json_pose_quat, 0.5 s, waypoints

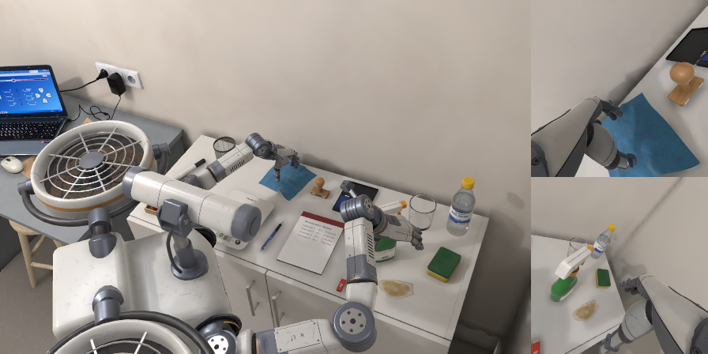R 531 9 232, 0 0 -100, 100 0 0, 96, tips 15 -12 123, 21 106 124, 4 106 125, -13 107 122, -28 104 102. L 420 566 34, 0 2 -100, -86 -50 -1, 71, tips 15 -3 124, 24 -88 125, 6 -90 125, -10 -40 66, -21 -39 60. Camera 95 -703 1303, 14 70 -70, 95 -29 -10
{"right": {"position": [0.531, 0.009, 0.232], "rotation": [0.000, 0.707, 0.707, 0.000], "gripper": 0.096, "thumb": [0.015, -0.012, 0.123], "index": [0.021, 0.106, 0.124], "middle": [0.004, 0.106, 0.125], "ring": [-0.013, 0.107, 0.122], "little": [-0.028, 0.104, 0.102]}, "left": {"position": [0.420, 0.566, 0.034], "rotation": [0.010, -0.867, 0.498, 0.005], "gripper": 0.071, "thumb": [0.015, -0.003, 0.124], "index": [0.024, -0.088, 0.125], "middle": [0.006, -0.090, 0.125], "ring": [-0.010, -0.040, 0.066], "little": [-0.021, -0.039, 0.060]}}

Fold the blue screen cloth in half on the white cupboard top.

{"left": {"position": [0.420, 0.566, 0.030], "rotation": [0.011, -0.867, 0.497, 0.005], "gripper": 0.053, "thumb": [0.015, -0.014, 0.124], "index": [0.023, -0.078, 0.125], "middle": [0.006, -0.080, 0.125], "ring": [-0.010, -0.040, 0.065], "little": [-0.021, -0.039, 0.059]}}
